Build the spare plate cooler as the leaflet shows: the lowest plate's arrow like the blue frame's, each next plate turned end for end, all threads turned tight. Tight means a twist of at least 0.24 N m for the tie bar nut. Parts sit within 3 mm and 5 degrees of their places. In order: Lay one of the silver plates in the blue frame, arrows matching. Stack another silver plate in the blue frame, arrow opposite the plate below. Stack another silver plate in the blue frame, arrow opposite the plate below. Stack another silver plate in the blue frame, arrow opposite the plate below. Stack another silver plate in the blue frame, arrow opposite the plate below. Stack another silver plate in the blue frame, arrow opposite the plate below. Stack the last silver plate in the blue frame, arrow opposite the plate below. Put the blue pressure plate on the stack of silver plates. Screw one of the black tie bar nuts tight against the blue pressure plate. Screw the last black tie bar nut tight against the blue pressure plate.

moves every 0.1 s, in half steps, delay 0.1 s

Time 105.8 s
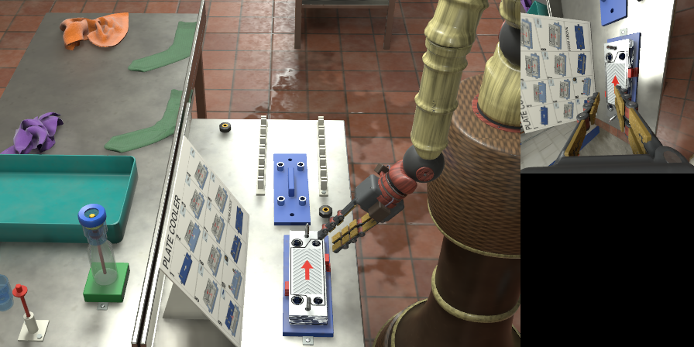C540 R536783534438578507578562501032e594625546

R472492623541512467500
R477522612519512455500
R485526586494512452500
R494518558481508459500
R499510538480506469500
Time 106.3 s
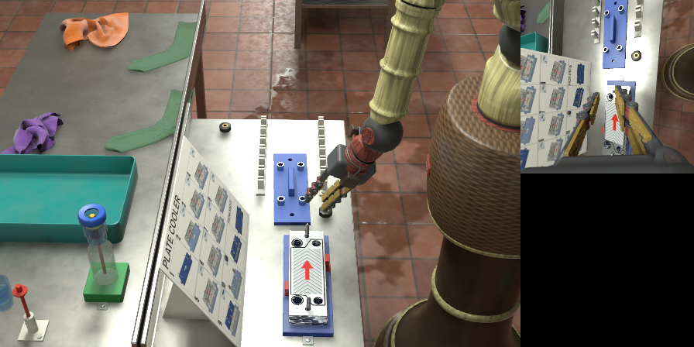C540 R529783559467591524594533503032e582620562

R502506524483502478500
R499506518486502480500
R499508521486500480500
R496508524486500480500
R496510533483500480500
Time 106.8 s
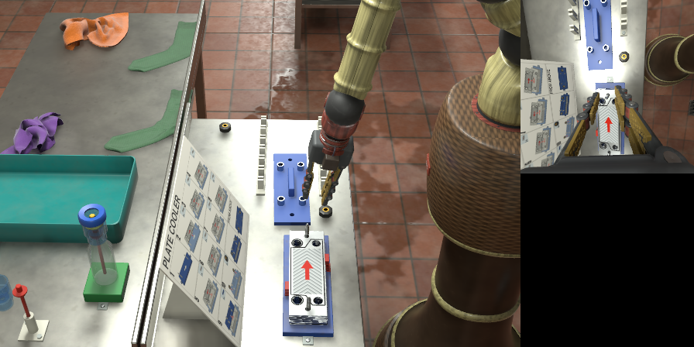C540 R529785565486599511599514498032e575620573

R495514542483500480500
R489520560486500483500
R482532586
R477542612497498497500
R474548626
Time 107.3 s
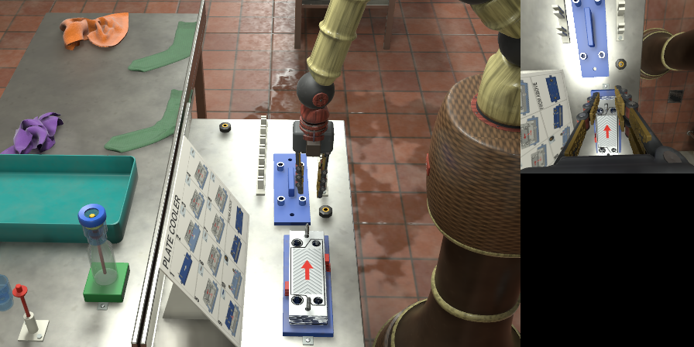C540 R525791580499600500600501497032e565626588

R472548629500498500500
R472550626
R476548613
R482544586
R489532557
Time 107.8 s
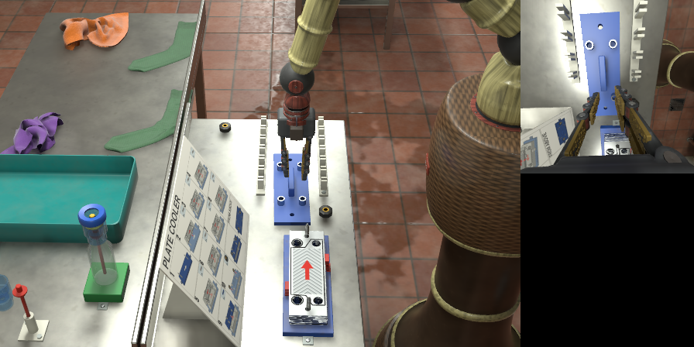C540 R518804611500600499600500498032e555638609

R495516526
hold
hold
R503498500
hold
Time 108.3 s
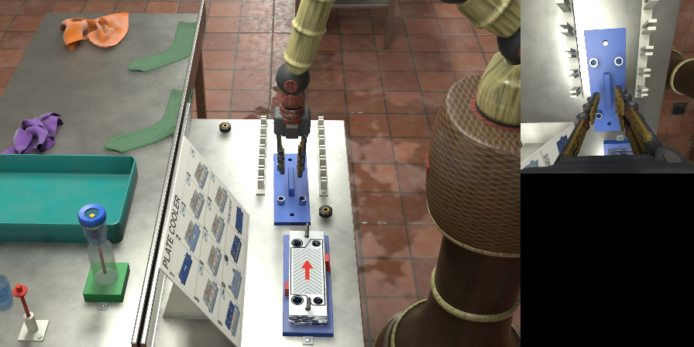C540 R517808615500600500600500498032e554640611

hold
R503516500
R504536501
R506550500
R501546501500500500475
